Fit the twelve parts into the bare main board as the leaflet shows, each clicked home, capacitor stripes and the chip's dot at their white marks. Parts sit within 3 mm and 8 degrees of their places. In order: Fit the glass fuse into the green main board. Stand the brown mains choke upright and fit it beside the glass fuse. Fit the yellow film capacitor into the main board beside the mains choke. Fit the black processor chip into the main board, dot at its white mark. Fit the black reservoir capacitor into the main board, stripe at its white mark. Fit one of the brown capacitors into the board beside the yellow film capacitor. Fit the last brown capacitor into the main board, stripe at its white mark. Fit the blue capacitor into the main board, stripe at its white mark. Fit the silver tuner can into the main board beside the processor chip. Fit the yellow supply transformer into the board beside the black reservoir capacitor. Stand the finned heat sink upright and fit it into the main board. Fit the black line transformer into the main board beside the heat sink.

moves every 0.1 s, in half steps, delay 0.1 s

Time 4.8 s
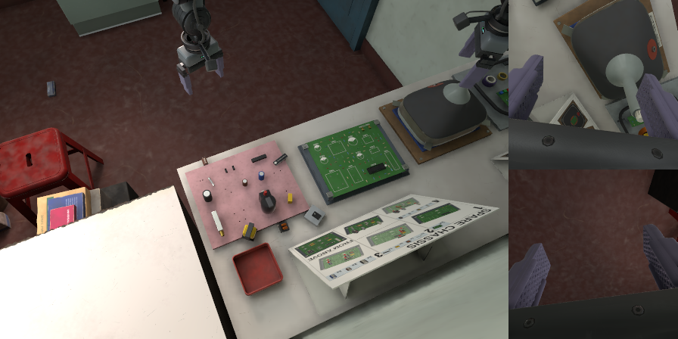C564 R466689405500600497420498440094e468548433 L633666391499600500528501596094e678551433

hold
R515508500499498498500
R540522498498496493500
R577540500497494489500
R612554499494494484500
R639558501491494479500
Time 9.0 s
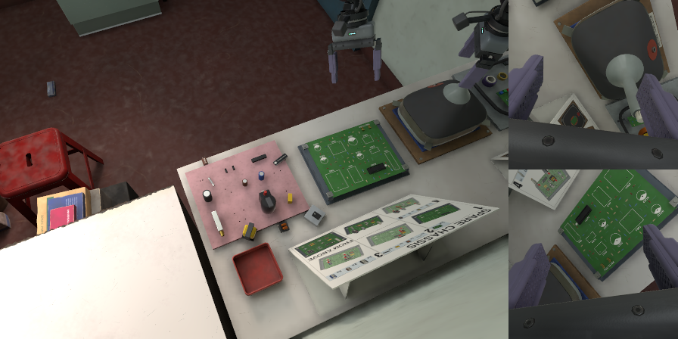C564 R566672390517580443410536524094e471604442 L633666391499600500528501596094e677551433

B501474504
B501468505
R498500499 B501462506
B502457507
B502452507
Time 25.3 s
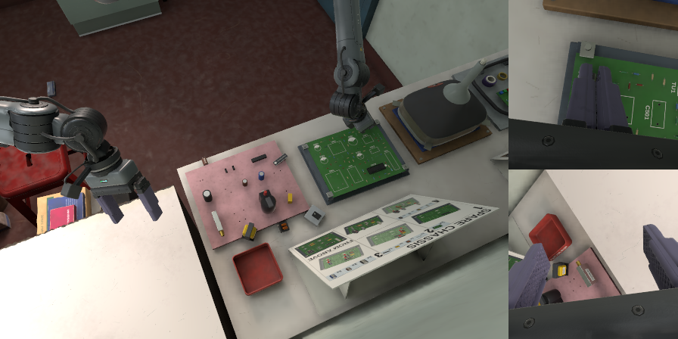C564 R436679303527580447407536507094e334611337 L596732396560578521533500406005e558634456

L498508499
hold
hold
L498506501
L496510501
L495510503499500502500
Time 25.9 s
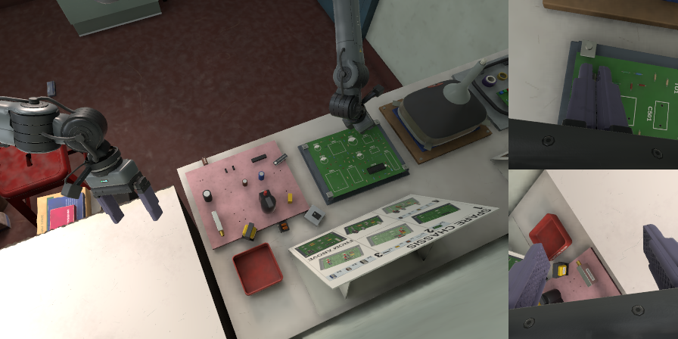C564 R436679303527580447407536507094e334611337 L596733396560577521533500406005e558634455

L493510502
hold
hold
L496504501
L498502501
hold
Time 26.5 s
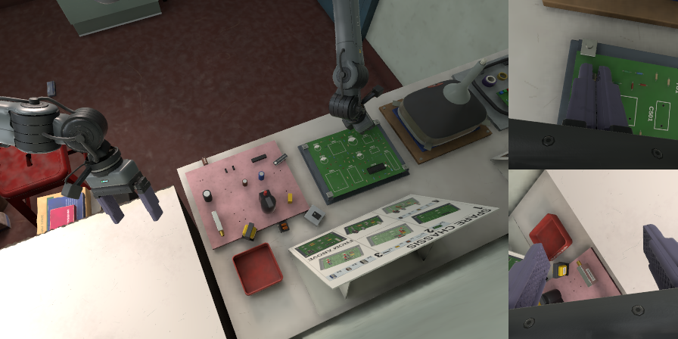C564 R436679303527580447407536507094e334611337 L596734396560578521533500406005e558635455

hold
L498500501
L498498501500500500513
hold
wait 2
L500496500
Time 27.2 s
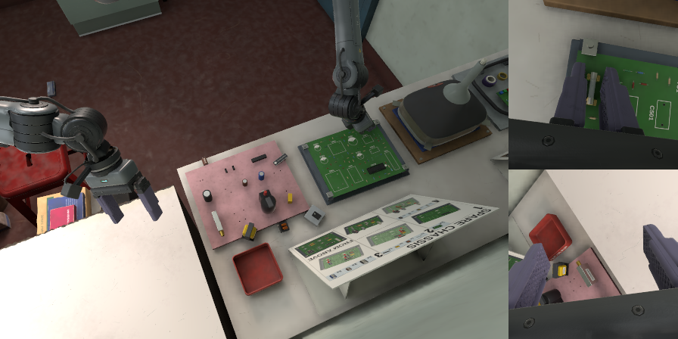C564 R436679303527580447407536507094e334611337 L595734397559578521533500406018e558635455

L500474500
L499448498499500502503
L494426490497498503500
L486420475490492506512
L467452447476482510500
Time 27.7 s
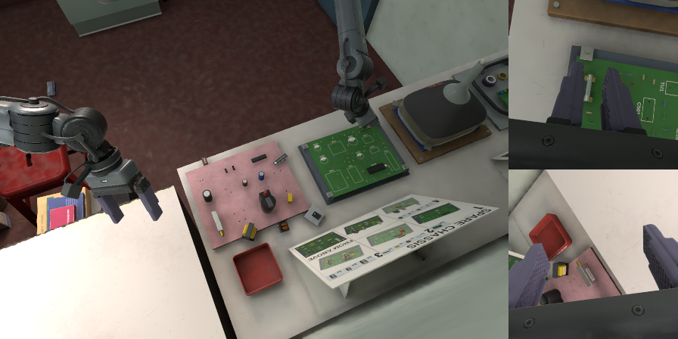C564 R436679303527580447407536507094e334611337 L594723396558579520534499406021e557634461

L451494420465472515508
L442518408458466516500
L446524411461468512500
L467516445478480506500
L488504482491494502500e509498488
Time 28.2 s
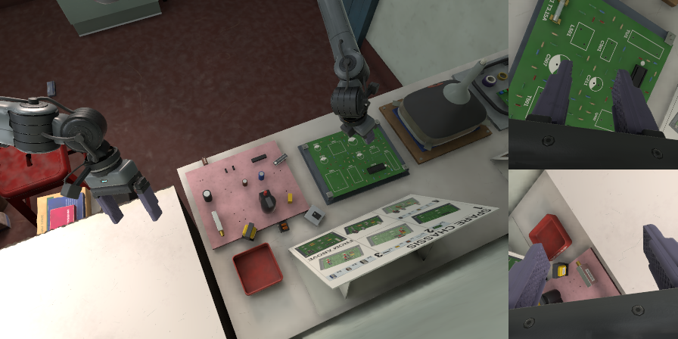C564 R436679303527580447407536507094e334611337 L582720375544589506557477421041e545644456

L500500500e522488494
L501500498498500501504e519490491
L474508466488486507500e494506478
L449514428474472514500e469524462
L434514409466466520500
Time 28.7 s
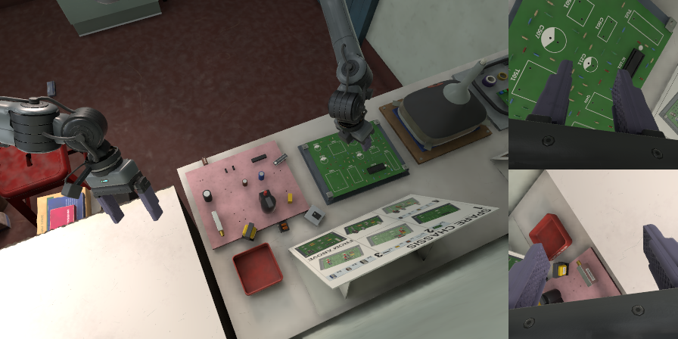C564 R436679303527580447407536507094e334611337 L579721370542591502563473428041e547643452

L433510411467464522500
L432504413471464523500
L430500415475464524500
L426496415477464525500
L425492417478464527500
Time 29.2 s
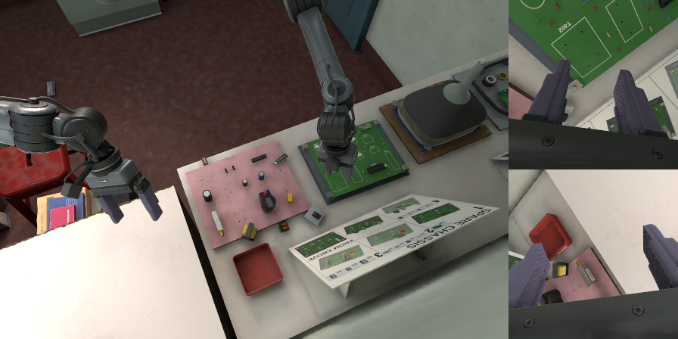C564 R436679303527580447407536507094e334611337 L560723346524596487589473463045e532651439

L424488421480464528500
L422484423484464529500
L421478427488464530500
L420476428492464531500
L420494435492466531500
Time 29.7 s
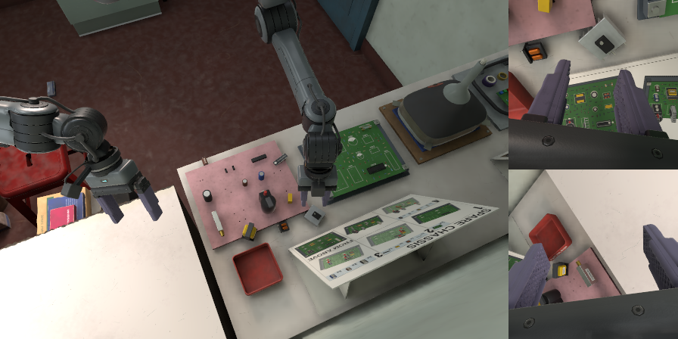C564 R436679303527580447407536507094e334611337 L538719324504597475600496500045e514654423

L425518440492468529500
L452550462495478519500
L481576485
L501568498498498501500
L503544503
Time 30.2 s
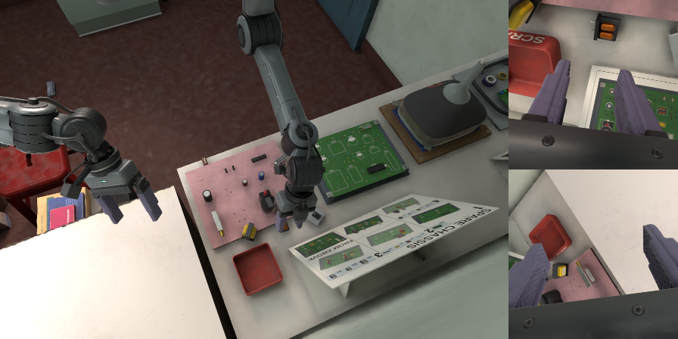C564 R436679303527580447407536507094e334611337 L522728311490595469596518523045e505651411

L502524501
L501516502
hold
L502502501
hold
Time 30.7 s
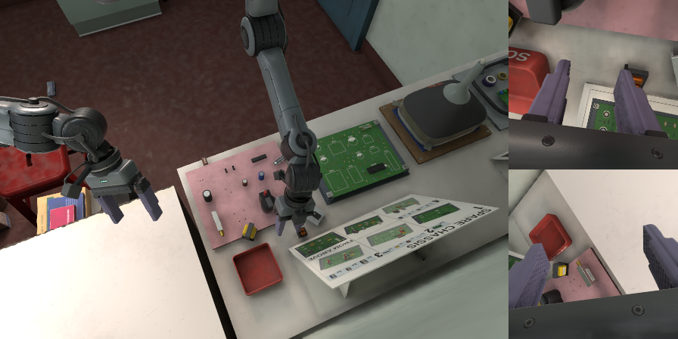C564 R436679303527580447407536507094e334611337 L523735311490594468596518523045e507650409

hold
L508500500497498495500
L515500498494498490500
L521502499491496487500
L525502499488494484500
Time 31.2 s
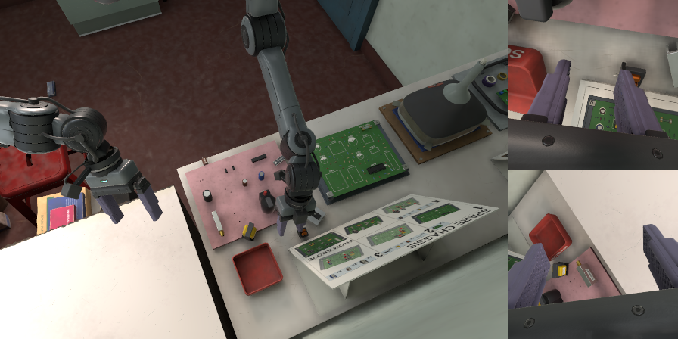C564 R436679303527580447407536507094e334611337 L524735311493594466596515523045e507651410

L527502499486494484500
L530500498486494482500e515506523
L526500497490494485500
L521500498491494487500
L515500500492496492500
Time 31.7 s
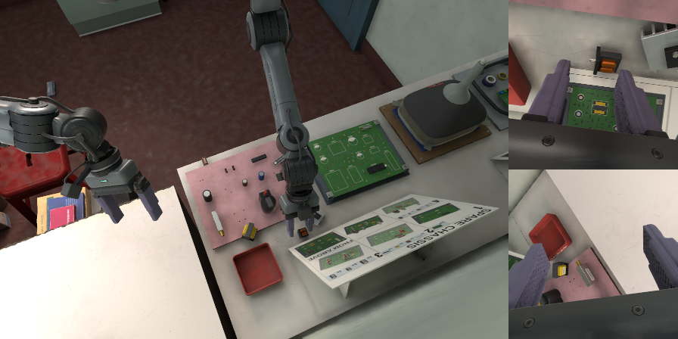C564 R436679303527581447407536507094e334611337 L532736310510589456596503528045e510652416

L508500500495498495500
L506500500
L504500499499498498500
hold
hold
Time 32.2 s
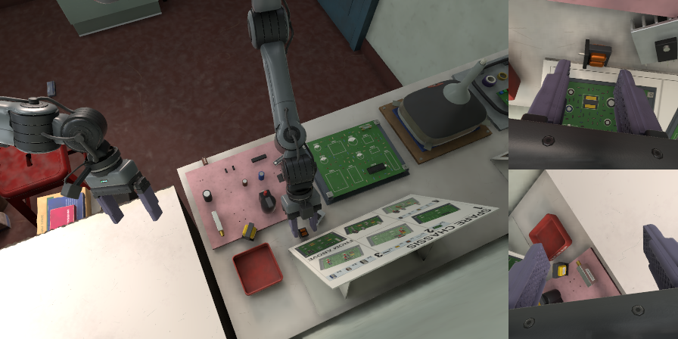C564 R436679303527580447407536507094e334611337 L535736310515587453595500530045e510653418

hold
hold
L498502499500500500495
L498504499
L499514498499502502500
L499526498
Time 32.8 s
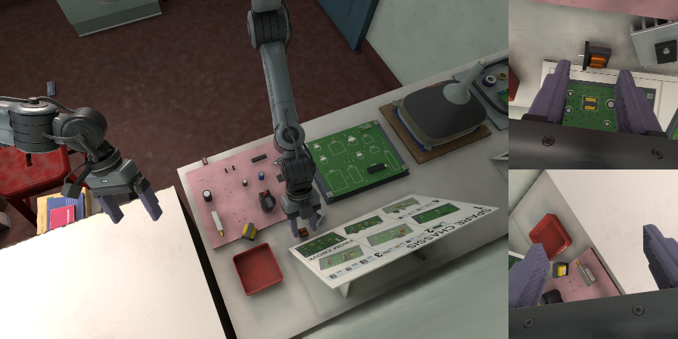C564 R436679303527580447407536507094e334611337 L534736310516587453595499530045e510653418

L500528500
L500522500
L499512502
L500504500
hold
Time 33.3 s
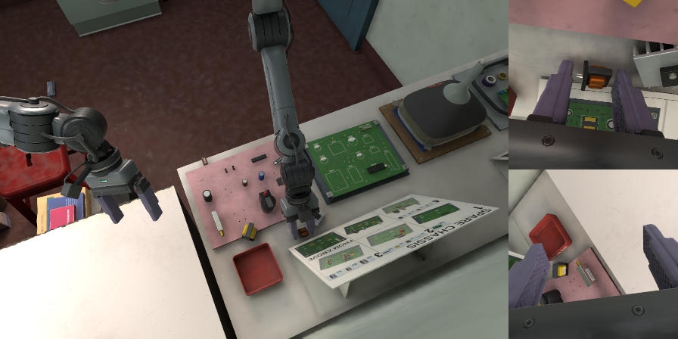C564 R436679303527580447407536507094e334611337 L534742310514587452596500529040e511651414

L500500500500500500460
hold
hold
hold
hold
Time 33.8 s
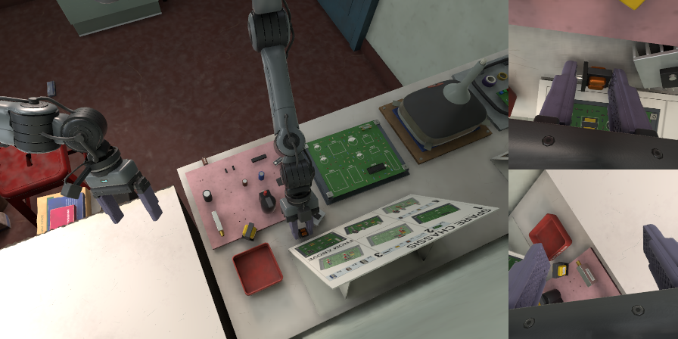C564 R436679303527580447407536507094e334611337 L534742310514587452596500529031e511651414

hold
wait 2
L501474498
L499450502500498500500
L497438520500494500500
L490438543500490500500
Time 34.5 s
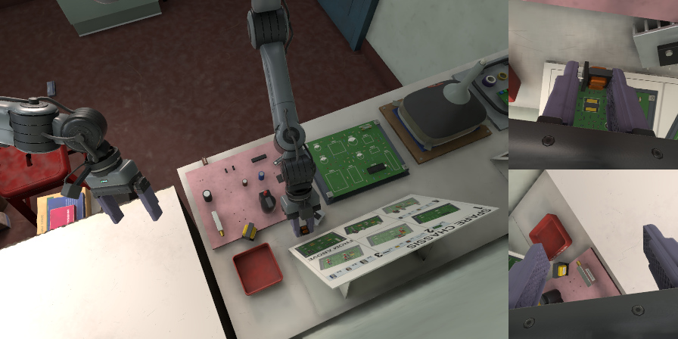C564 R436679303527580447407536507094e334611337 L534735310515587452595500531030e510653417

L485458569500486500500
L483482586500480500500
L478494596500478500500
L478500598501478498500
L479506598501476498500
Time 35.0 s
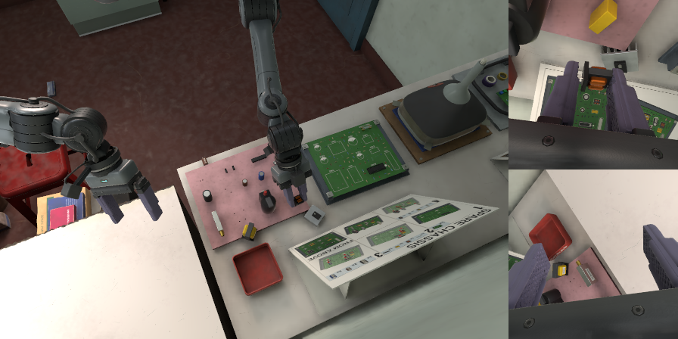C564 R436679303527581447407536507094e334611337 L529727332523587455589501546030e504656440

L481512592500478500500
L484528574500482500500
L490544553500488500500
L495546526500494500500
L500538508
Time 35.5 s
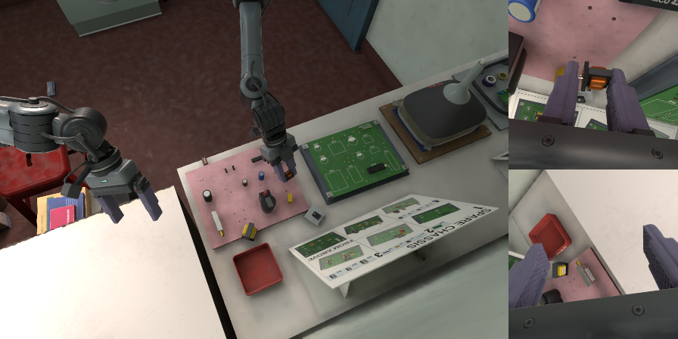C564 R436679303527581447407536507094e334611337 L525734352530587460580500560030e499655457

L500520500
hold
L500502500
hold
hold
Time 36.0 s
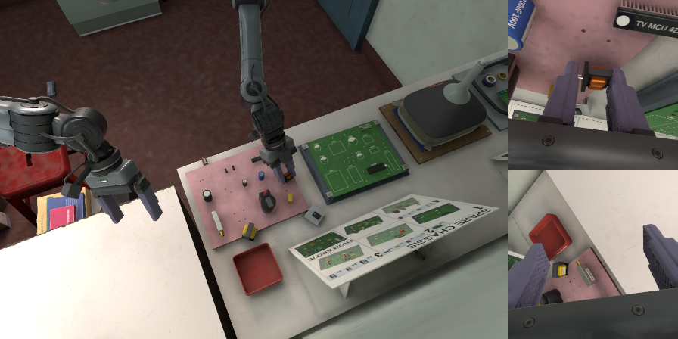C564 R436679303527580447407536507094e334611337 L525738352530587460580500560030e498655456

L500502500
L500506500
L500508500
L500508500
L500508500
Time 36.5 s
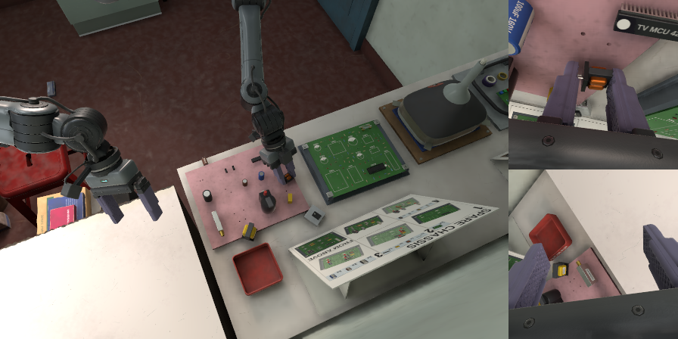C564 R436679303527580447407536507094e334611337 L525739352530587460580500560030e498655455

L498506499
L500500500
hold
hold
hold
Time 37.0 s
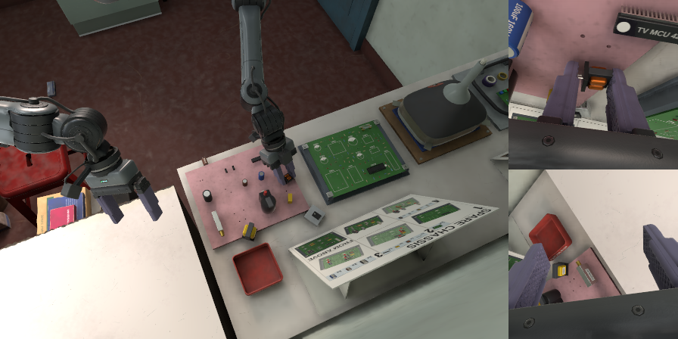C564 R436679303527580447407536507094e334611337 L525740352530587460580500560030e498655455

hold
hold
hold
hold
hold
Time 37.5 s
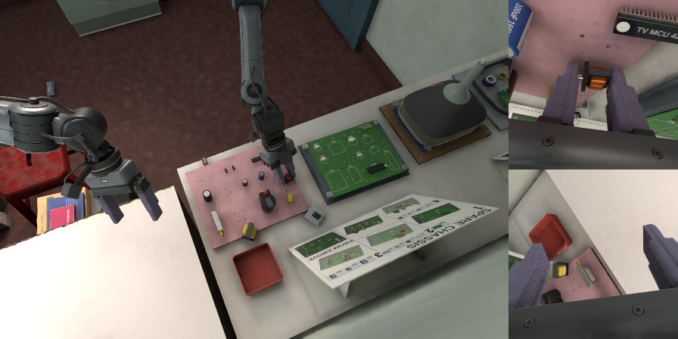C564 R436679303527580447407536507094e334611337 L526740352530587460580500560030e498655455

hold
hold
hold
hold
hold
hold
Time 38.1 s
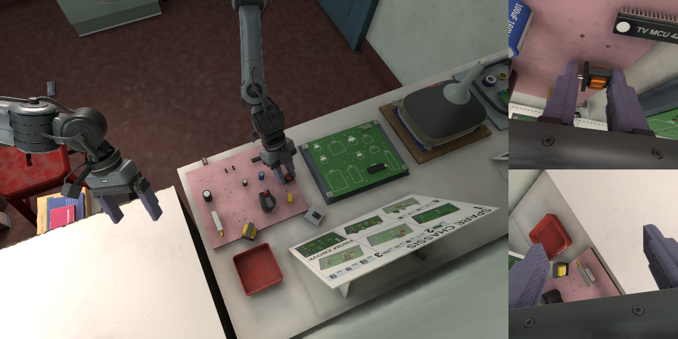C564 R436679303527580447407536507094e334611337 L526740352530587460580500560030e498655455

hold
hold
hold
hold
hold
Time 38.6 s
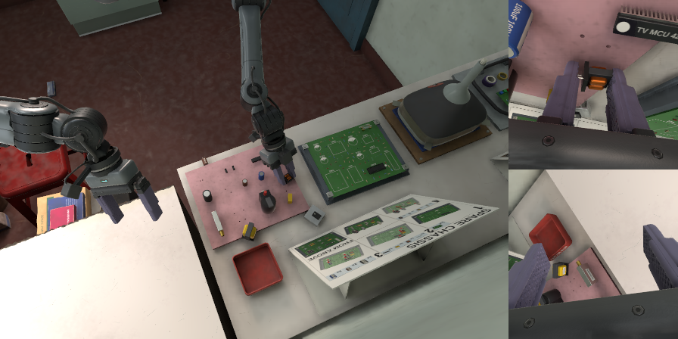C564 R436679303527580447407536507094e334611337 L526740352530587460580500560030e498655455

hold
hold
hold
hold
hold
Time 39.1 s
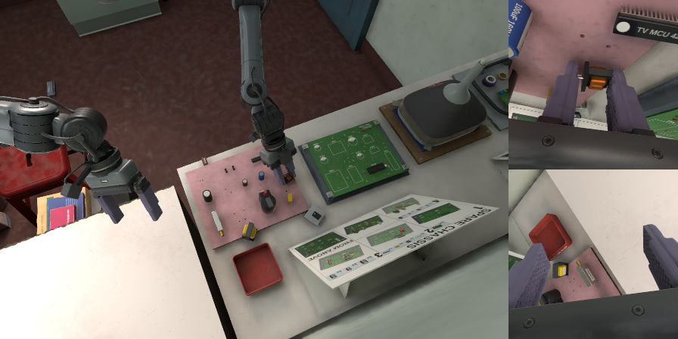C564 R436679303527580447407536507094e334611337 L526740352530587460580500560030e498655455

hold
hold
hold
hold
hold
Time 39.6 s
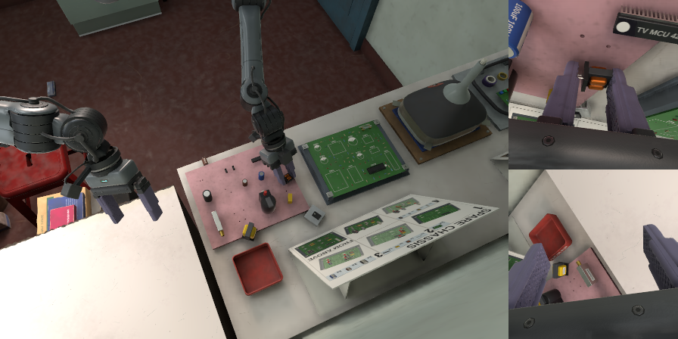C564 R436679303527580447407536507094e334611337 L526740352530587460580500560030e498655455

hold
hold
hold
hold
hold
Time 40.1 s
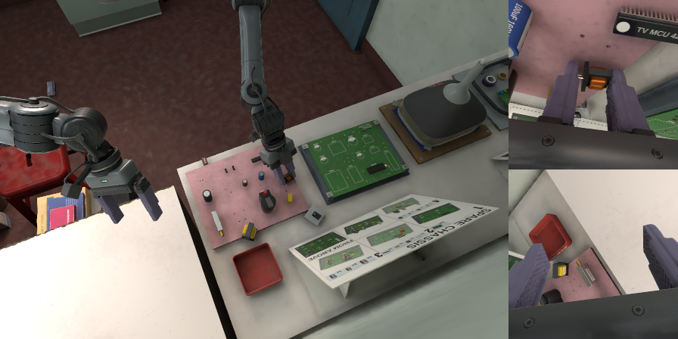C564 R436679303527580447407536507094e334611337 L526740352530587460580500560030e498655455

hold
hold
hold
hold
hold
